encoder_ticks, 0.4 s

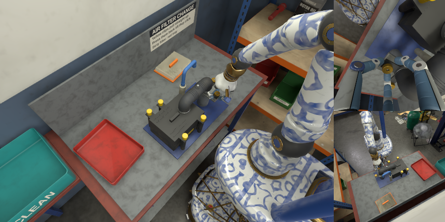R joints 31 10 10 138 7 23 -36, 378 -110 974, 18 1 -98, 98 13 18, 34, tips 0 -23 147, 20 10 147, -28 9 148. Torso joints 588. Base. Camera 160 459 1725, 36 -39 -85, -73 -69 1
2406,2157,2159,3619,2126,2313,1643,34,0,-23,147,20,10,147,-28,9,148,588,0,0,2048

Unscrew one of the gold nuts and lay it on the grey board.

2424,2183,2152,3565,2124,2346,1618,29,0,-22,147,19,11,147,-20,12,147,588,0,0,2049
